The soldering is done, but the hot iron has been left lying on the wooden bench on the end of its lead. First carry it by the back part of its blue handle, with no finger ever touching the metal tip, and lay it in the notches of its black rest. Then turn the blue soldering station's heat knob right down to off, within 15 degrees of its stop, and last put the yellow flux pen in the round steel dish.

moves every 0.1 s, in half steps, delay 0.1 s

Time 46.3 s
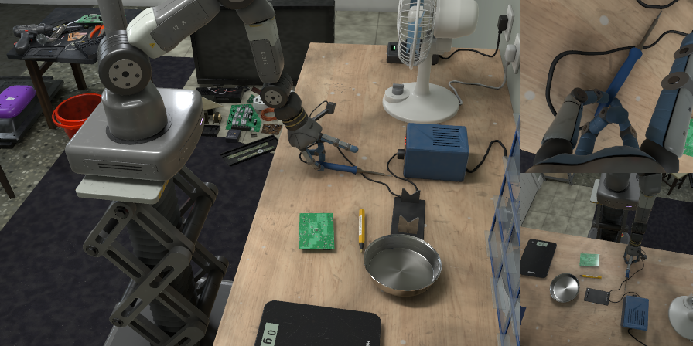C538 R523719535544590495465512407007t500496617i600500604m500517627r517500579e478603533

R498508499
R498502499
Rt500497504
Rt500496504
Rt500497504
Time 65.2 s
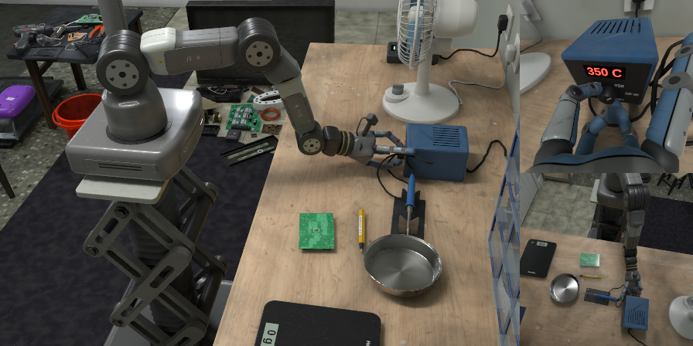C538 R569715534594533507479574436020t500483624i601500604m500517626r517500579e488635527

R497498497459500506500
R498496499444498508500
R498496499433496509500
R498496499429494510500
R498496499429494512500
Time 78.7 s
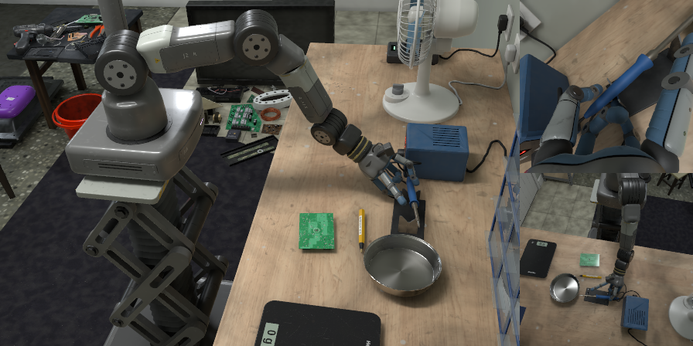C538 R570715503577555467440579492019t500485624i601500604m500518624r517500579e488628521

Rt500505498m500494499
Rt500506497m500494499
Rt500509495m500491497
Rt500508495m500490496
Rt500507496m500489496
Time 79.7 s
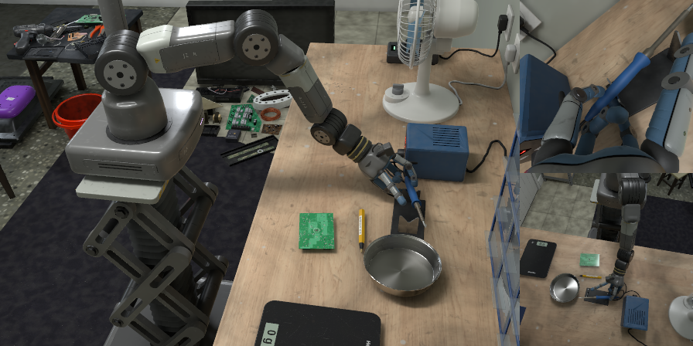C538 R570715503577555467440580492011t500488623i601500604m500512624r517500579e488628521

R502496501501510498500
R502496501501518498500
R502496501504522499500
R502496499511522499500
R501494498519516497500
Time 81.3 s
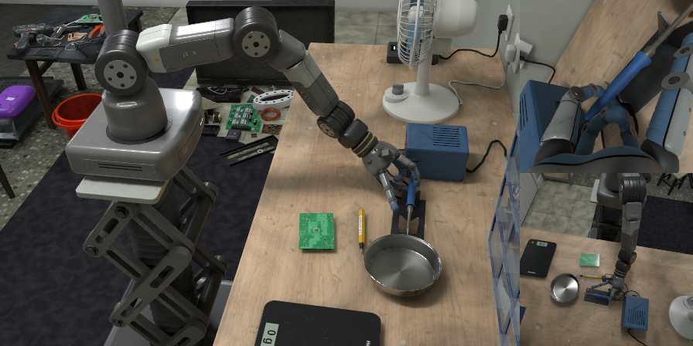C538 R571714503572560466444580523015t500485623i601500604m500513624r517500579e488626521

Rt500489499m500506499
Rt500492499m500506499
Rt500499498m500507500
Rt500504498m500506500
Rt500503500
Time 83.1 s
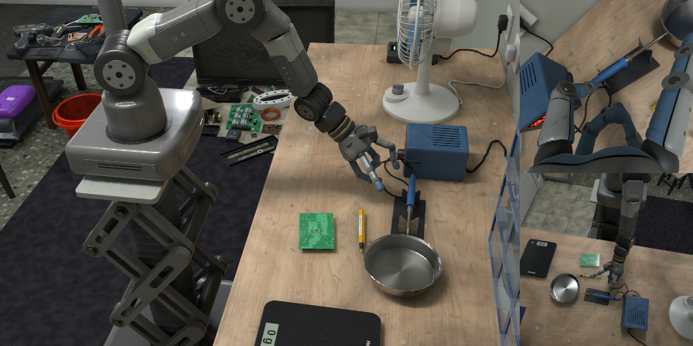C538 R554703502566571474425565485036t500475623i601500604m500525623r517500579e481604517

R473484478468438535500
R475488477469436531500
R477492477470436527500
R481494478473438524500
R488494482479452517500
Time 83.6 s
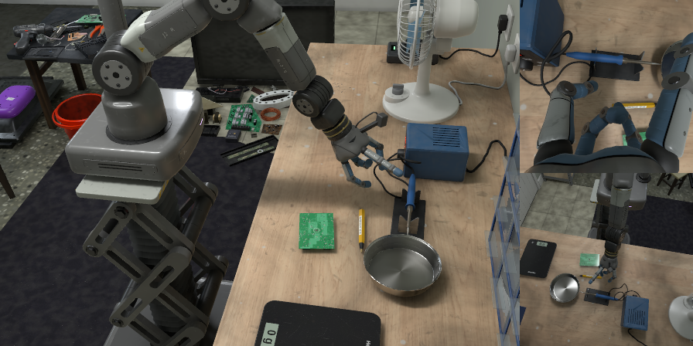C538 R548701497555582486434533432036t500475623i601500604m500525623r517500579e477599511

R492498490487472509500
R494498492492482506500
R494498492492482506500
R494498492492482506500
R494498492495480505500
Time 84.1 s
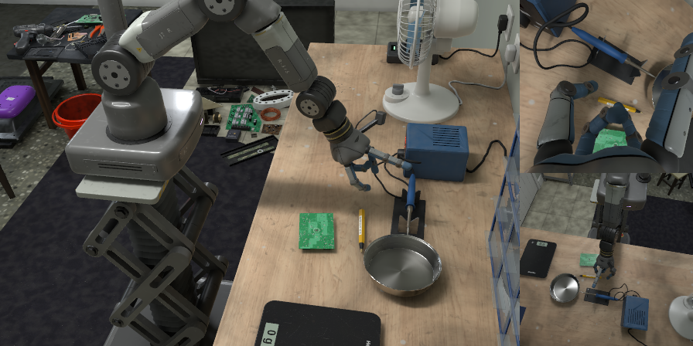C538 R546700494550586490456516412036t500475623i601500604m500525623r517500579e476598508

R494498492493480504500
R493500488487466509500
R491502479482444514500
R490502475477432517500
R490504475475428516500
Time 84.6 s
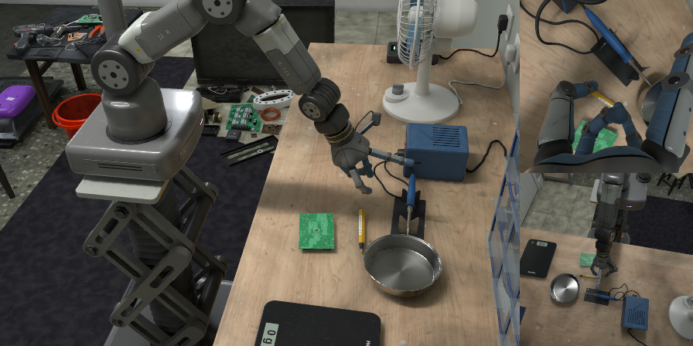C538 R544701491545589495484502401036t500475623i601500604m500525623r517500579e476599505

R492506475475428516500
R494506478475428516500
R494508478477428515500
R494512476479428515500
R494518476479426517500
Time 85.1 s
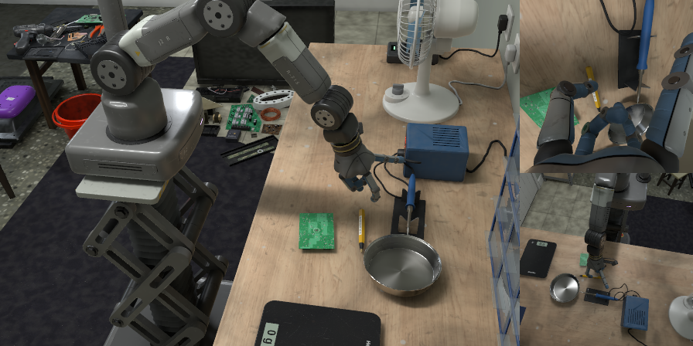C538 R542703485532595500551483416036t500475623i601500604m500525623r517500579e477603500

R495522478479428517500
R496526482484434514500
R498530485486440513500
R499532487489452511500
R500530492493464511500
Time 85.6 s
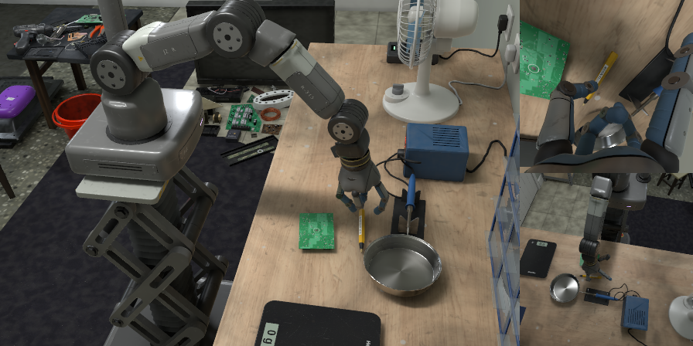C538 R541710480517598499593483468036t500475623i601500604m500525623r517500579e481612498

R499520496497478505500
R498506499498492501500
hold
hold
R498498499t500496500i496500504m500505500r497500509
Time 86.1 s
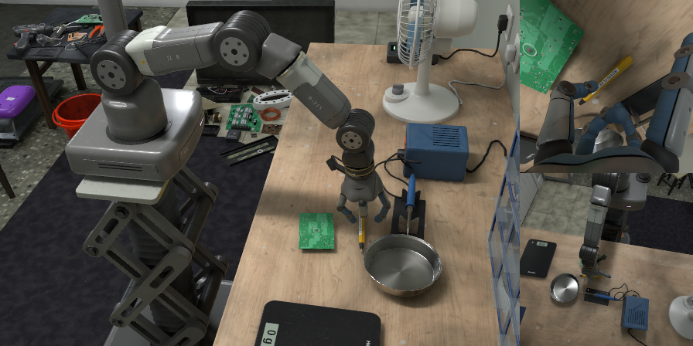C538 R542715479512599498598487486036t500475623i601500604m500525623r517500579e483618497

R498502499t500493495m500506488r459500545
R496506499t500495490r400500538
R494508498t500497489i498500502m500503490r390500517
R494508500t500502492m500496496
R496508501502498501500t500503497m500493499
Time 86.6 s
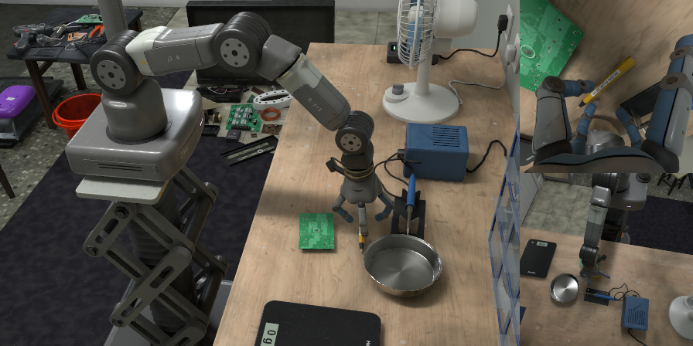C538 R541717479513599498598487486045t500470615i597500608m500529612r444500628e483619497

R496508501t500503499m500494499
R496508499500500500500t500503500m500495500
R496510499t500505499m500497500
R498510499t500500499m500496499
R498508499t500503497i498500501m500490495r501500501
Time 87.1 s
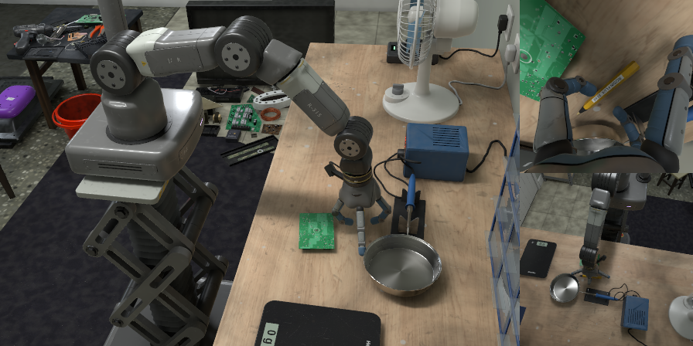C538 R540720479512599499598488486032t500476611i596500608m500522611r404500609e484621497

R498508499t500501499i499500500m500498499r500500499
R498508499t500507498i499500501m500493496r502500501
R498508499t500500501i502500499m500502502r500500499
R496508499t500503499i498500502m500496498r500500499
R496510501t500500502i500500499m500505503r497500497
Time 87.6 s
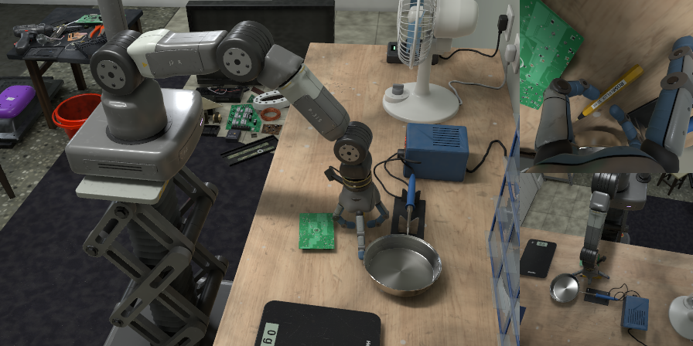C538 R541723479512599499598488486022t500480609i596500609m500515608r408500612e484623497

R498510501m500505502
R498508499i502500498r497500497
R498508499i502500498
R498496499t500499501
Ri502500498r496500497
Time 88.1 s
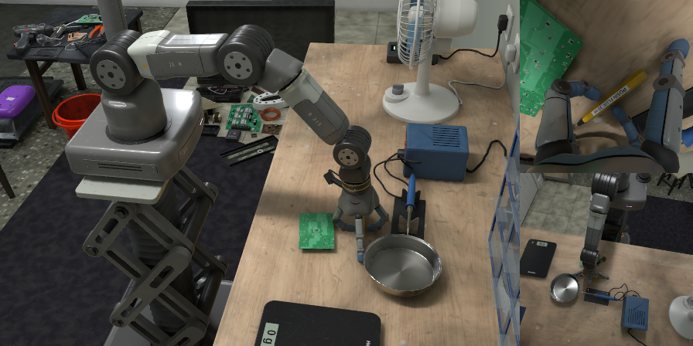C538 R540725479512599499598488486026t500481610i592500612m500520611r408500612e484625497

R501498498i504500496
hold
Rr497500497
Rr497500497
Rt500504500m500495500r498500498
hold
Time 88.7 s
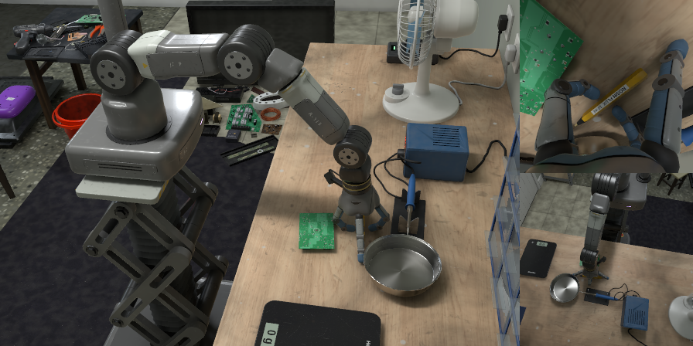C538 R540725479512599499598488486026t500480611i592500612m500520611r406500611e484625497

Rt500504500
Rt500504500m500495500
Rm500495500
Rt500503500m500495500
Rt500504500m500495500
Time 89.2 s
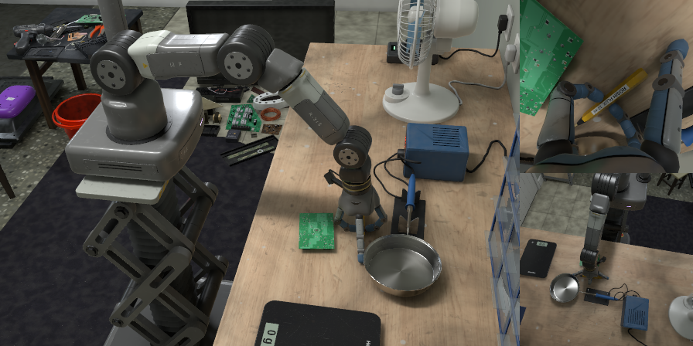C538 R540725479512599499598488486014t500486611i592500612m500513611r406500611e484625497

Rt500504500m500495500
Rt500499500m500499499
Rt500500499i503500498m500497497r499500499
Ri501500499r501500500
Rt500503498m500496498r501500501
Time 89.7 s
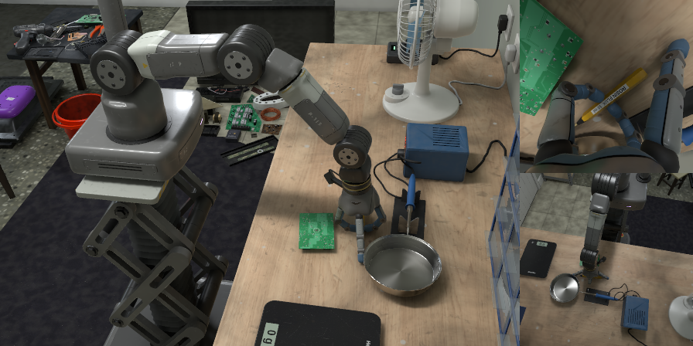C538 R540725479512599499598488486011t500487611i593500611m500511611r407500611e484625497

Rt500503499i498500501m500497499r501500501
Ri496500503
Ri495500503
R498488499i496500503
R498470499498502499500
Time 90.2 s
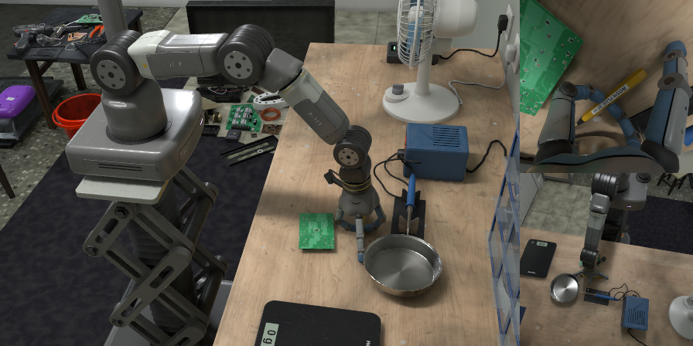C538 R540725479512599499598488486009t500488611i589500614m500510611r409500613e484625497

R499444496497508497500
R504412486496514493500
R513400468491524487500
R525414445488540484500
R537446423486552482500
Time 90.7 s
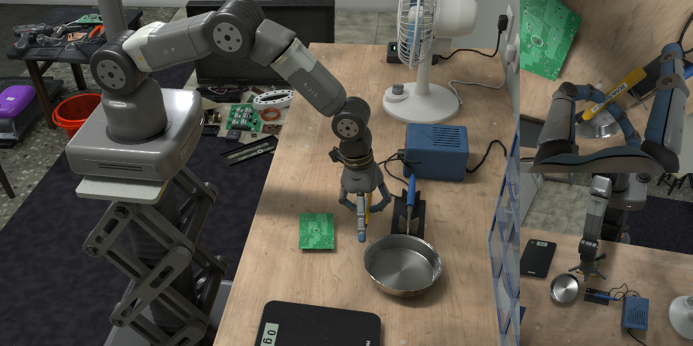C538 R543705474519598491594480473008t500488611i588500615m500510611r409500613e481611498

R545484409485558477500
R545514409487556478500
R538532419489548478500
R530538435491538479500
R521534454492528483500
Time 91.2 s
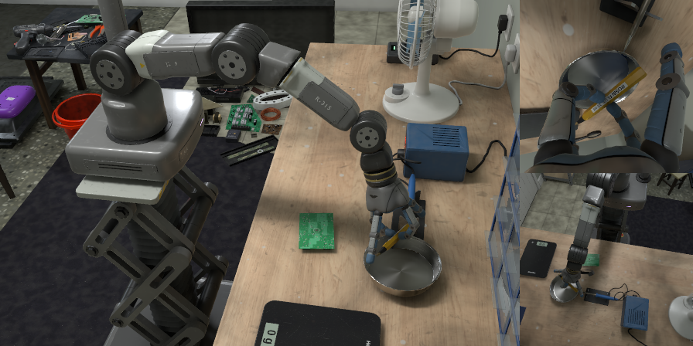C538 R555707449527591467562458434008t500488611i588500615m500510611r409500613e483626492

R512524472495516488500
R503510488498506493500
hold
R498498499
hold
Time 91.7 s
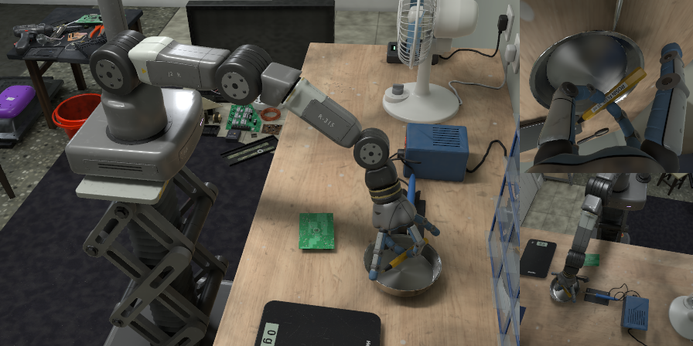C538 R557710445529588463555453431008t500488611i588500615m500510611r409500613e483632491

hold
R493510502
R490522506500502500500m500498499
R492524506
R495522503i501500499
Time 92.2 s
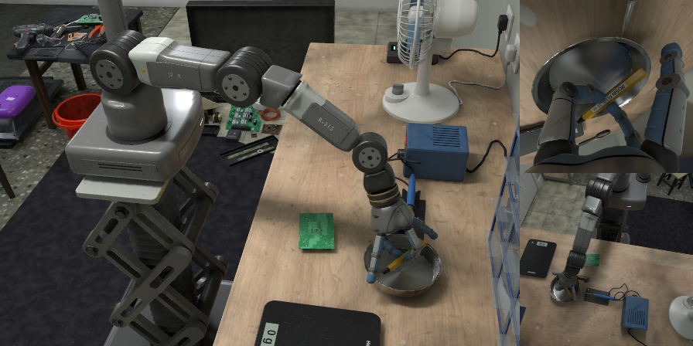C538 R556713446529588463554453430008t500488611i588500615m500510611r409500613e483633491

R496518501r499500499
R496512501i502500499
R498504499
Ri501500499
hold
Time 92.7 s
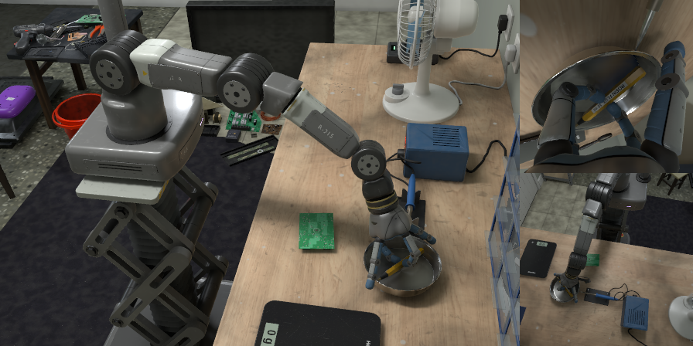C538 R556717446529588463554453430008t500488611i590500614m500510611r409500613e483637491

Ri501500499
Ri501500499
hold
R498498501
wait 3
Rt500501500m500499500r499500499
Rt500500501m500499500r499500500
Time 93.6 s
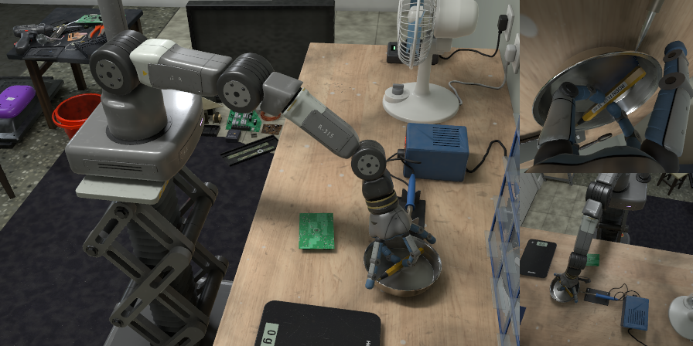C538 R556717446529588463554453430008t500488611i590500613m500510611r409500613e483637491

Rt500498500m500502500
Rt500495500m500505500
Rt500495499
Rt500497500i503500498m500505500r497500498
Ri504500497r496500497
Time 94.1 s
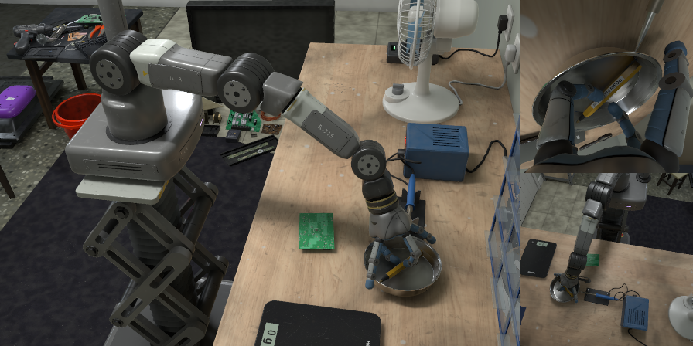C538 R556717446529588463554453430016t500484611i590500613m500513611r409500613e483637491

Ri505500496r496500497
Rr497500498
Ri503500498
hold
Rr498500498
hold
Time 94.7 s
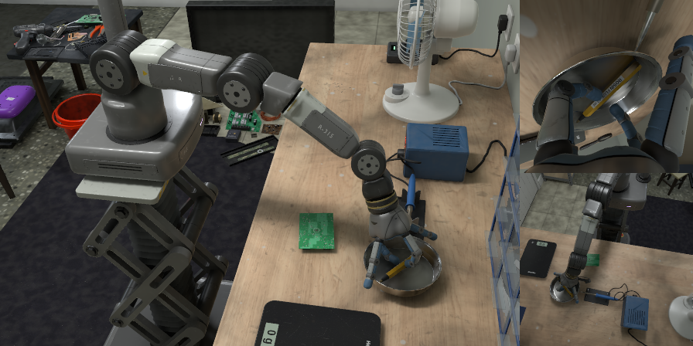C538 R556717446529588463554453430019t500483611i596500608m500516611r406500610e483637491

R496482501t500488501m500512500
R493456504501500502500t500484504m500523509
R483428508t500480508m500522509
R469406515
R459404520
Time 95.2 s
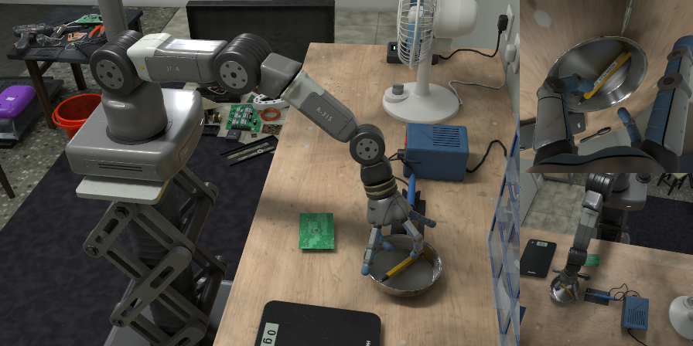C538 R553706447528589463555454430056t500466617i596500609m500536619r406500610e483627492

R455416523
R459434520500500500500t500499501
R467450516
R477470510
Rt500499500
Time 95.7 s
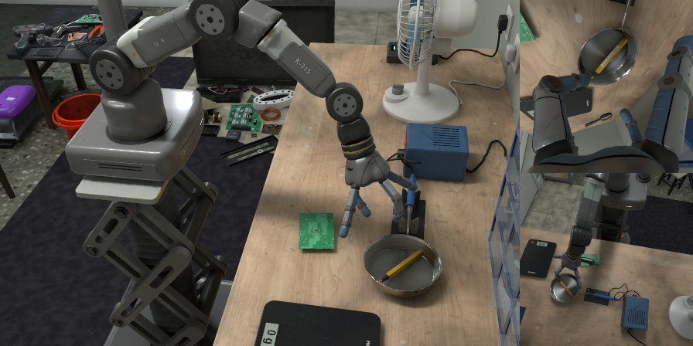C538 R543688453529588463555453430064t500461620i596500609m500539620r405500610e474600496

R496496501
hold
hold
hold
hold
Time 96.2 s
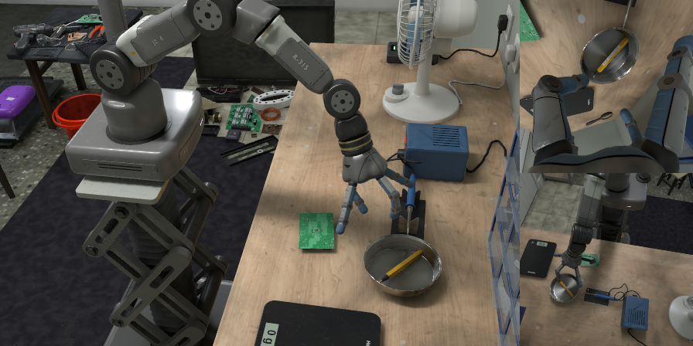C538 R542687453528589463555454430065t500461620i596500609m500539620r405500610e474600496

hold
hold
hold
hold
hold
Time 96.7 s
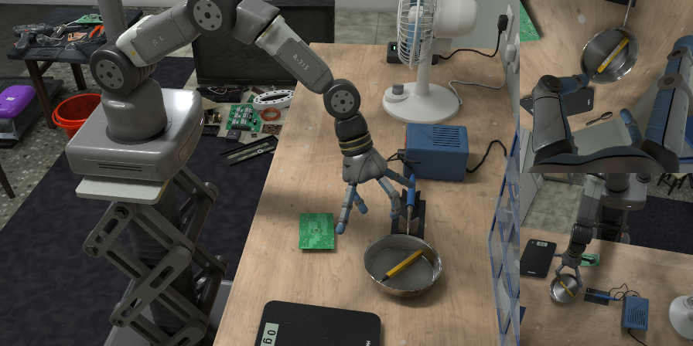C538 R542687453528589463555454430065t500461620i596500609m500539620r405500610e474600496

done
